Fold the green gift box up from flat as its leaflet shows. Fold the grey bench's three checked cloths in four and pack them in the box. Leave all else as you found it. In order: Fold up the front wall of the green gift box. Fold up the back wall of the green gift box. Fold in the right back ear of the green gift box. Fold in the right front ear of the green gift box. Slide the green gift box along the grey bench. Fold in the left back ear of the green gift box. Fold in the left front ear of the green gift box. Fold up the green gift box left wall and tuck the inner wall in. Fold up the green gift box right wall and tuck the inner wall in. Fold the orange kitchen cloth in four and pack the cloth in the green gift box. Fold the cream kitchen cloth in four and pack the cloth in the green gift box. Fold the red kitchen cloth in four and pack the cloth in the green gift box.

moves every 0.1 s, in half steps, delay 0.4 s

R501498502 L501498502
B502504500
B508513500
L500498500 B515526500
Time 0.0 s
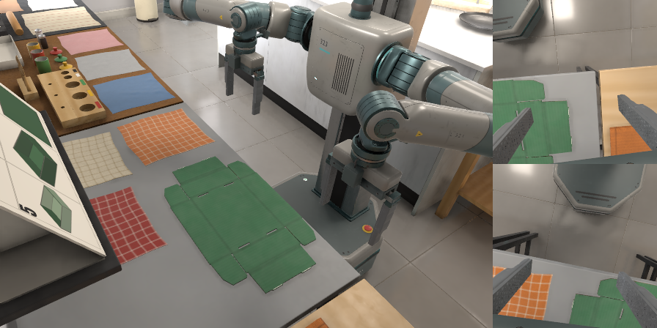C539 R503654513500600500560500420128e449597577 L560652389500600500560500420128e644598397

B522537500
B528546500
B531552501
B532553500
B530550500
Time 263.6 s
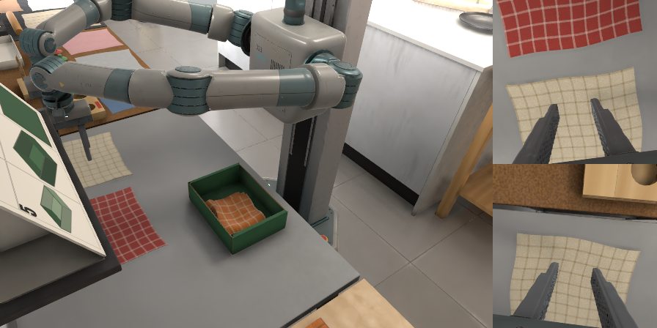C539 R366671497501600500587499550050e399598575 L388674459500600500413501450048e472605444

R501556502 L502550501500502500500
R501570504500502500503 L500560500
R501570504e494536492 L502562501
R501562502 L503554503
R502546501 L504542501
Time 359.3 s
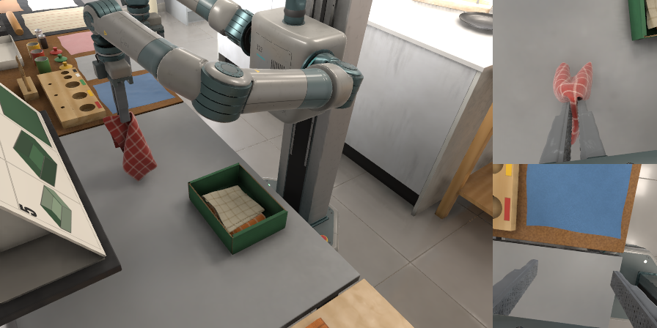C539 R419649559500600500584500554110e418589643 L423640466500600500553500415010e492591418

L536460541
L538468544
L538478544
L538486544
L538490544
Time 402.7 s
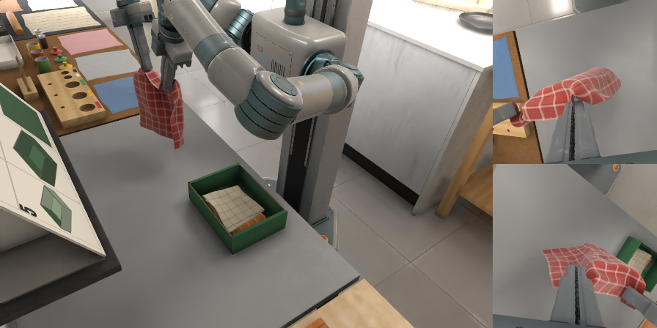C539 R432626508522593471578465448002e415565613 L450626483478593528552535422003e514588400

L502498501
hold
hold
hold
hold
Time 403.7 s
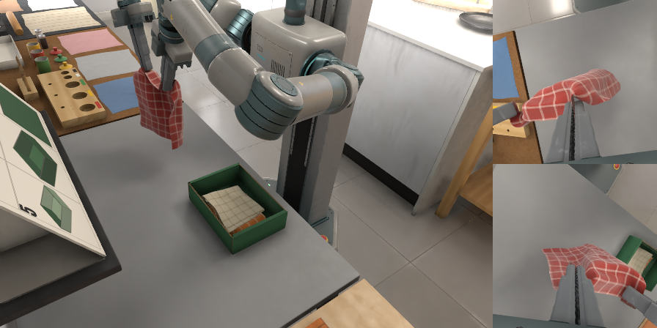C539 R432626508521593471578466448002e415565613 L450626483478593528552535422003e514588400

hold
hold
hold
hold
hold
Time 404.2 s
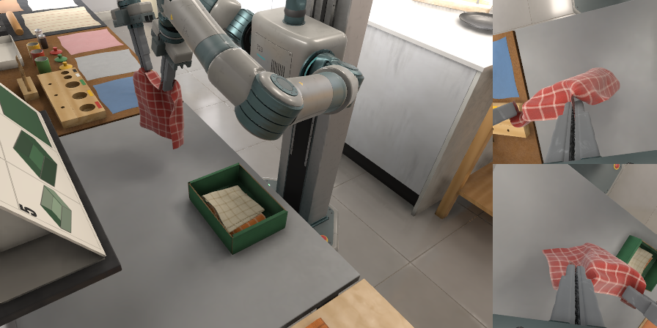C539 R432626508521593471578466448002e415565613 L450626483478593528552535422003e514588400

hold
hold
hold
R502498501502500499500 L502500499495500503500e501490502
R500500500505498495500 L501500498490498506500
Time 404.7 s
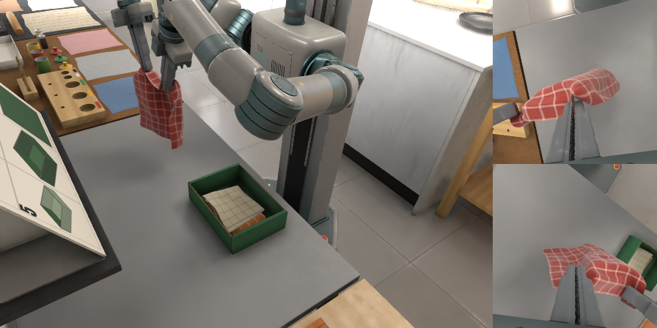C539 R432626508521593471578466448002e415565613 L450626483478593528552535422003e514588400

R499500498510498494500 L499502496485496510500
R499502498510498492500 L497502495480496513500
R497502495513498491500 L497504495477494516500
R497502497513498489500 L497504495474494518500
R497502497513498489500 L497504495474494520500
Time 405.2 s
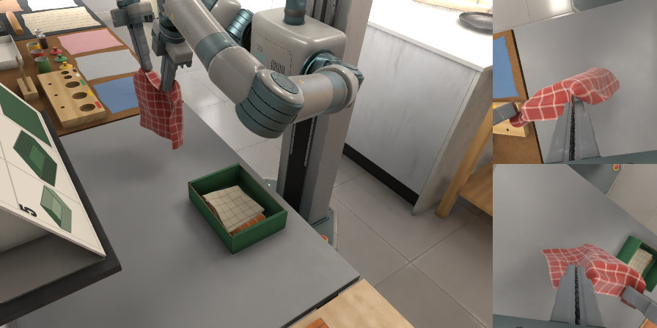C539 R432626508522593472578466447002e415565612 L450626483477594526552534422003e514586401

R497500497513498489500 L495502495474494520500
R497502495515498492500 L495502495474494520500
R495502495515496490500 L495502495474492520500
R495502495515496490500 L498502493474492520500
R495502496513496489500e495502457 L498500493472492519500
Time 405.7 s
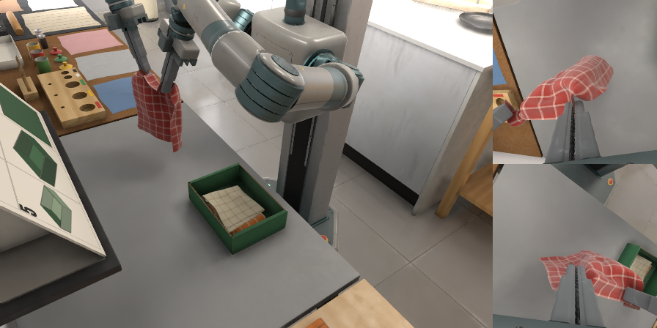C539 R431626507529594481576465446002e413565605 L448627482465593509552527419003e514579404

R497502497513498489500 L497500495472494519500
R497500497513498491500 L497500495472494517500
R497500497515498492500 L497498495474494518500
R495500495515498490500 L497500495474492518500
R495502495515498490500 L497498495474492520500
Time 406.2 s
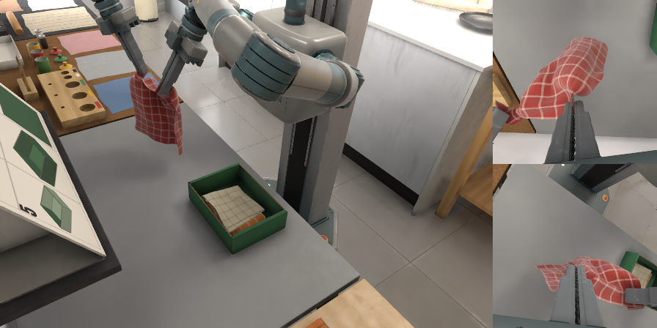C539 R430627506537592492575465444002e411566597 L447628481452587490553519417003e512572410

R495502495513498489500 L497500495474494520500
R497500497513496491500 L499498496474494518500e474472549
R497500497511498491500 L499498496477494516500
R499500498510498492500 L501498498480494513500e482472545
R499500498508498494500 L501498498485496510500e489474539
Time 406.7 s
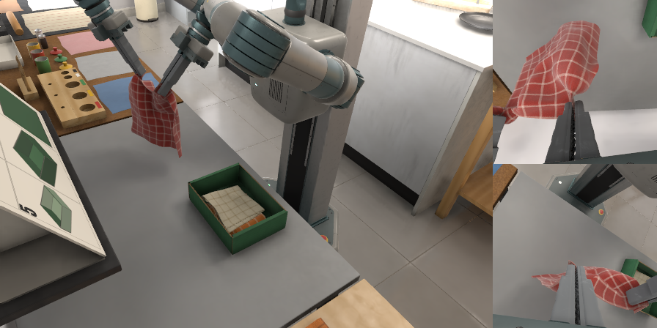C539 R428628506544590502573465441002e411567588 L446628480442576471555510417003e507565419

hold
hold
hold
hold
hold
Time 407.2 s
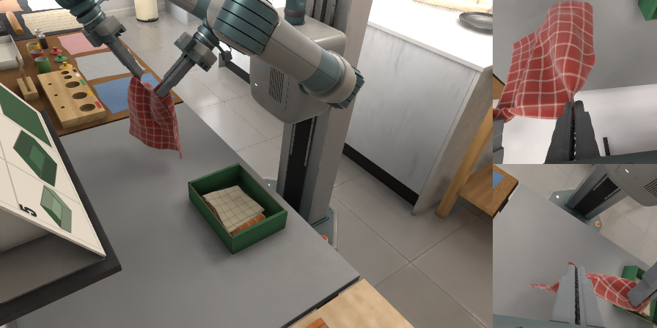C539 R427628505550586510572465440002e410569582 L445628479435563457557503418003e502559429

hold
hold
hold
hold
hold
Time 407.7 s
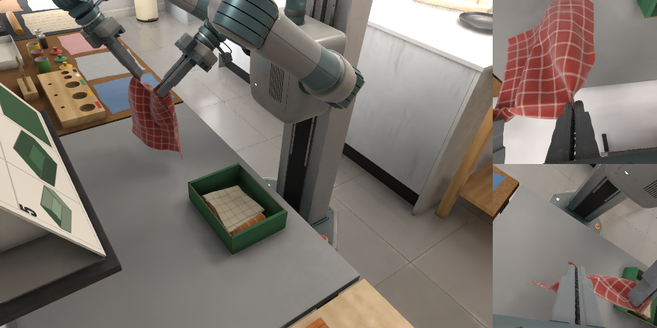C539 R427628505550586511572465440002e409569581 L445628479435562456558503418003e502558430

hold
hold
hold
hold
R506508502 L506510502
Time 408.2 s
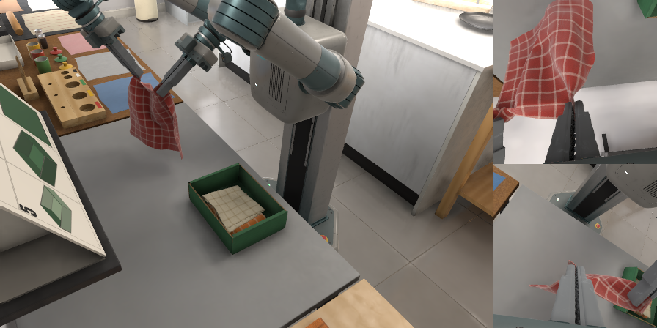C539 R427628505550586511572465440002e409569581 L445628479435562456558503418003e502558430

R507518504499502502500 L508522502501500498500
R505532504497502503500 L506536502503500497500
R501538498495502503500 L502542501506500493500
R490542491493502502500e490518499 L490546491506500493500
R478542482493502504500 L478544483508500494500
R467540476491504504500 L468542475508502494500
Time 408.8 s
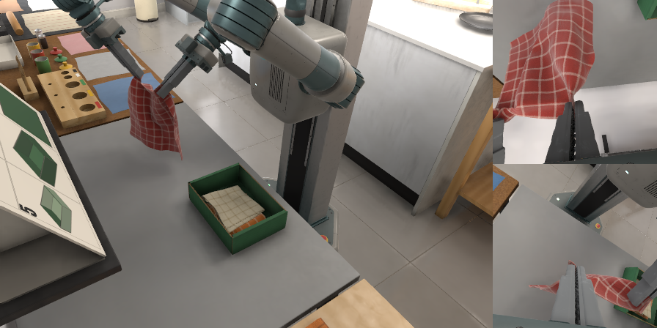C539 R427629505550586511572465440002e409570581 L445630479435562456558503418003e501559430

R462538473491504504500 L462540471508502494500
R460536471491502504500 L462536471508502494500e506540462
R462534471493502504500 L462534471507500496500
R462532473493502504500 L462532473507500496500
R462532473493502504500 L460532472507500496500
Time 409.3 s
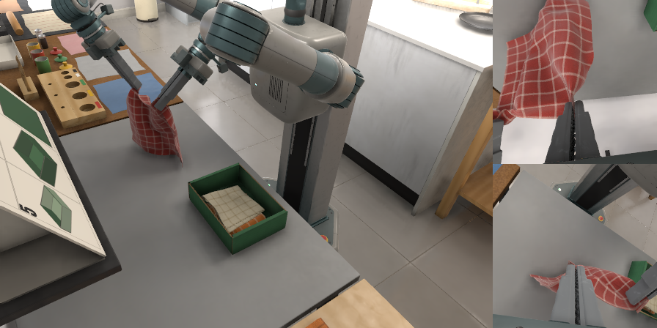C539 R424638503548587506572464441002e407573582 L442639477438567459558504418003e499566426

R462532473493502504500e494522478 L460534471506502493500
R462534471493502504500 L460534471506502493500
R462534473493504504500 L462534473506502493500
R464534473493504504500 L464534473507502496500
R464536473491504504500 L464536473507502496500
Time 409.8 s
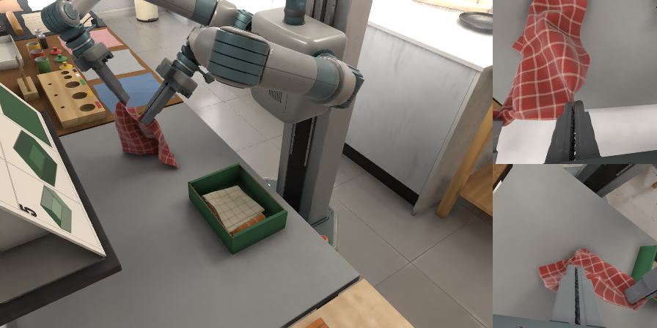C539 R415646497547588500572462442002e405579579 L433647471441572463558506418003e499574419

R464538473491502504500 L464538473507500496500e498536483
R464536473490504506500 L464538473506500493500e498530485
R464536473 L463536475506500493500
R465536476493504504500 L466536474506502493500
R466538474491502504500 L466538474508502494500
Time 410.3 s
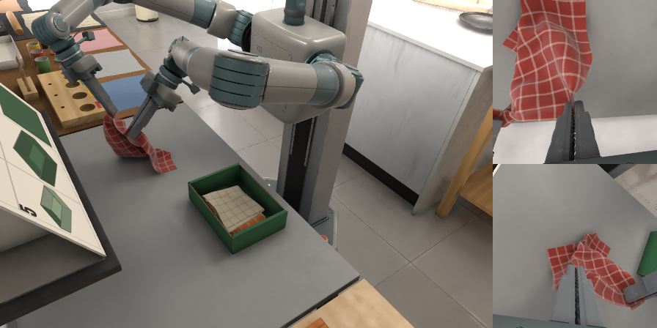C539 R407654491545589495572461442002e403584575 L424655465444576468557507418003e500583413

R464538473490504506500e495530482 L464538473508502494500
R463538475490504506500e495530482 L464538473508502494500
R463538475490506506500e495530482 L463536475508502494500
R463536475490504506500e495534482 L465536476508502494500
R464538473490504506500e495536480 L463538475508500494500
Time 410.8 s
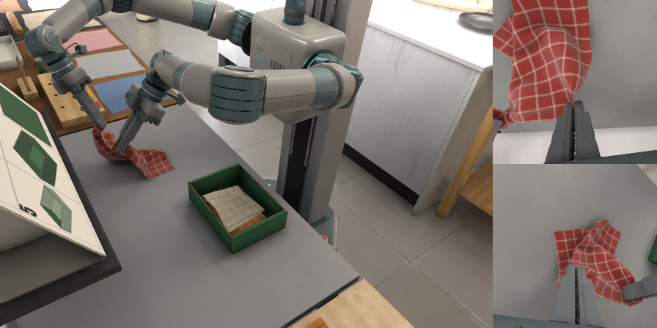C539 R399662486542590489572459443002e401591572 L416663459448580472557508418003e499589411

R464536473490504506500e497532481 L464538473506500493500
R464538473488506507500 L464538473505502495500
R464536473488506507500 L464536473507502496500
R464538473487506509500 L466536474507502496500
R464536473487506509500 L464534473508502494500
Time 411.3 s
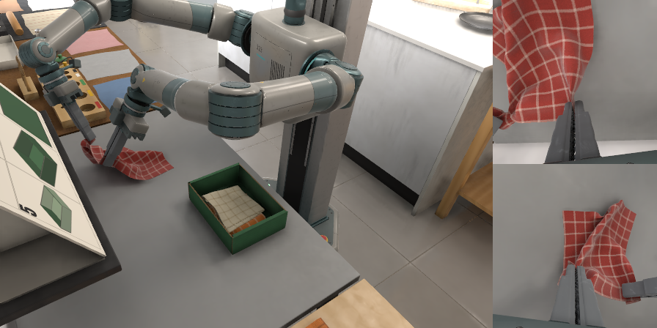C539 R390670480538590481572458444002e400596569 L408672454452585477556510418003e498596409

R463532475489506509500 L465532476507502496500
R467526476490506508500 L467526476505500495500e485524510
R472520480492506506500 L472520480
R479516484495504505500 L479512484502500499500
R486508490 L488506491
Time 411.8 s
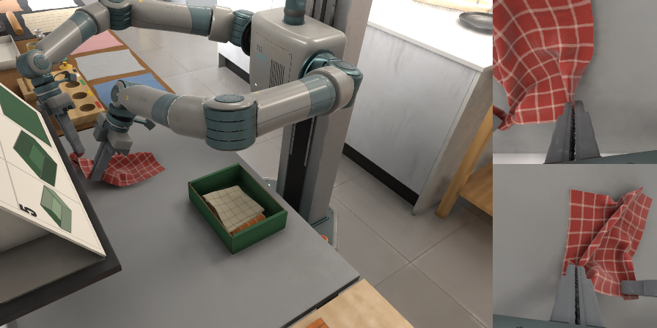C539 R382679474533590472572457445002e399603568 L400680448456588482556512418003e496604409

hold
R500498500499502502500
L502498501
hold
hold
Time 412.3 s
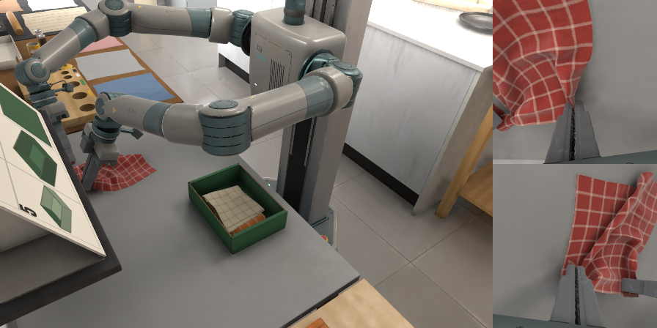C539 R376684470528590466572457445002e399607566 L394685444458589485556513418003e494607411

R502498501500500500510 L502498501500500500514
hold
hold
hold
R502498501500500500521 L502496501500500500517
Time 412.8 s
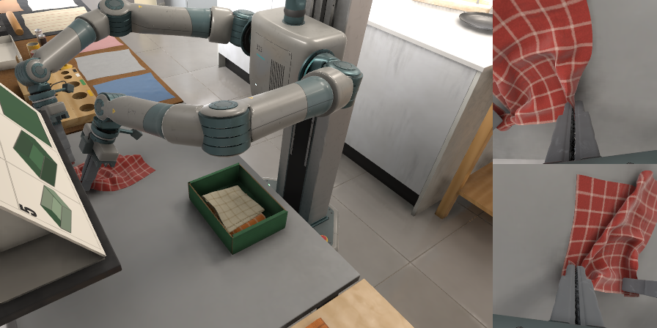C539 R376684470527590466572457445002e399607566 L393685444458589485556513418003e494607411

R502496501 L504494501
R502494501 L506486502
R501488502 L514472504
R498478508 L521456508
R494468513e501486496 L528444510
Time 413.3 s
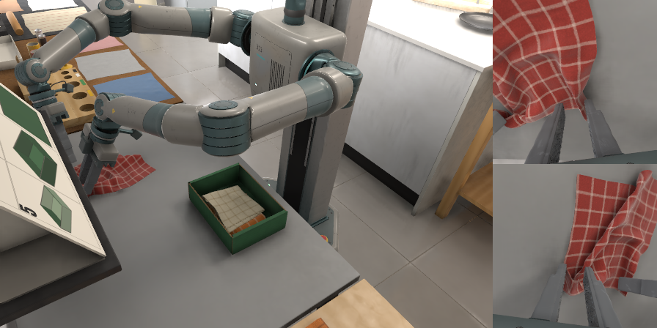C539 R375684470528590466572457445033e399607566 L393685444458589486556513418034e494607411

R491458516e502482501 L530440510499504498503
R489454518e502478499 L529444508497512495500
R487452517500498500503 L528448505494522490505
R489456516501494502500 L526456503494532486500
R494456513502488507506 L526456503492536483504
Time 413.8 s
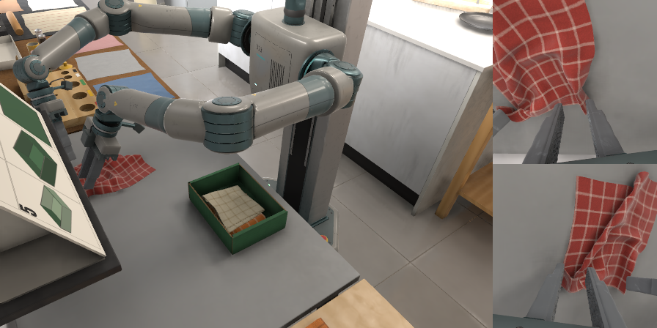C539 R375681471528590466572457445033e399606567 L396679445458589485556513418034e496604410

R498460514503482511500 L527460501492538483500e505472504
R502460515502478515503 L527460501492540483503
R505462518503474518500 L525464499492540483500
R507464519503474518504 L525468501492540483504
R509464519504472516500 L522472504492538483500
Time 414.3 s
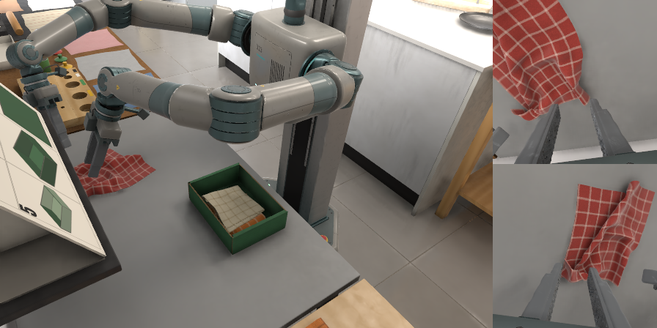C539 R372672474528590467574458447039e400601568 L402669446462592489542506410045e499597408

R511466520504474516503 L521478506492538483500
R513468520504472516500 L518482509494540486500
R514472518503474518503 L518484511495542488500
R514476518504472516500e508474500 L517486513496542491500
R514480516504472516500 L518486511496542491500
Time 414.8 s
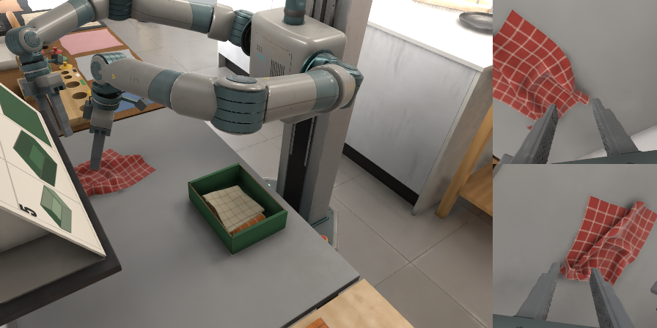C539 R372664478522594474586468460046e401594569 L406661446471595493515497401052e500592409

R517482515505472514500 L518486511496542491500
R519484515507472512500 L518486511496542491500e494496507
R519486515508472510500 L517488513496542491500
R519486514508470508500 L518488511496542491500
R519486514506470508500 L518490511496542491500
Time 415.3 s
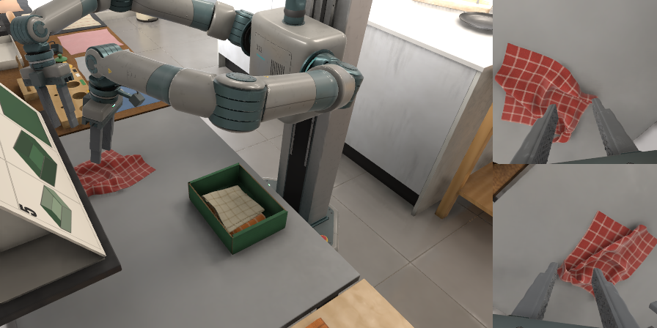C539 R375659482516597480596480478052e402588572 L410658448478597497484493402052e500592410

R522488512506470508500 L518490511496542491500
R523488513506470510500 L518490511496542491500
R523490513506470510500 L518490511496542491500
R526490511506470510500 L518492509496542491500
R524492511508470510500e506486491 L518494511496542491500
